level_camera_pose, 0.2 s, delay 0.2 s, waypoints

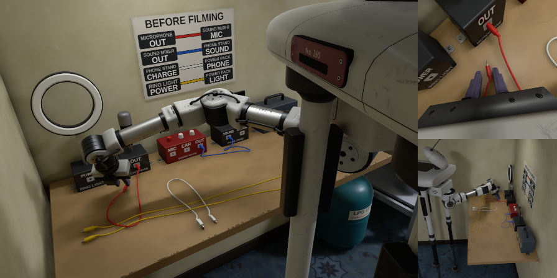R -333 548 829, 3 85 52, 100 -1 -4, 25. Base. Camera 583, -3 44 90, 100 7 0
R417637457503585552600499496025 B500500500

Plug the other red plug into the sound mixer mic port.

R417642459502586551600500495025 B499500500
